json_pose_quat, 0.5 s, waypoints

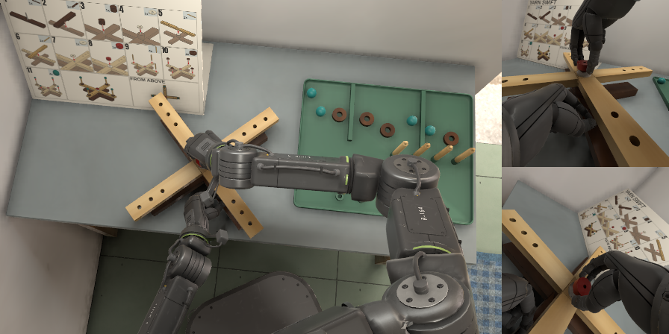R 484 -51 99, 2 1 -100, 92 38 2, 30, tips 12 18 105, 20 60 106, 5 60 105, -9 36 47, -18 35 43. L 403 -52 33, 15 -68 -71, -98 -20 0, 0, tips 15 -33 104, 14 -44 104, 6 -37 61, -8 -34 55, -18 -33 49. Base. Camera 186 -37 1130, 23 -10 -97, -40 -92 0
{"right": {"position": [0.484, -0.051, 0.099], "rotation": [0.005, 0.555, 0.832, 0.010], "gripper": 0.030, "thumb": [0.012, 0.018, 0.105], "index": [0.020, 0.060, 0.106], "middle": [0.005, 0.060, 0.105], "ring": [-0.009, 0.036, 0.047], "little": [-0.018, 0.035, 0.043]}, "left": {"position": [0.403, -0.052, 0.033], "rotation": [0.237, 0.718, -0.585, 0.295], "gripper": 0.000, "thumb": [0.015, -0.033, 0.104], "index": [0.014, -0.044, 0.104], "middle": [0.006, -0.037, 0.061], "ring": [-0.008, -0.034, 0.055], "little": [-0.018, -0.033, 0.049]}, "base": [0.000, 0.000, 0.000]}

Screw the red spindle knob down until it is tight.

{"right": {"position": [0.485, -0.053, 0.099], "rotation": [-0.003, 0.077, 0.997, 0.009], "gripper": 0.037, "thumb": [0.012, 0.014, 0.105], "index": [0.020, 0.064, 0.106], "middle": [0.005, 0.064, 0.105], "ring": [-0.008, 0.033, 0.053], "little": [-0.018, 0.033, 0.049]}, "left": {"position": [0.402, -0.051, 0.029], "rotation": [0.236, 0.719, -0.585, 0.291], "thumb": [0.013, -0.032, 0.104], "index": [0.013, -0.046, 0.105], "middle": [0.006, -0.037, 0.060], "little": [-0.018, -0.033, 0.048]}}
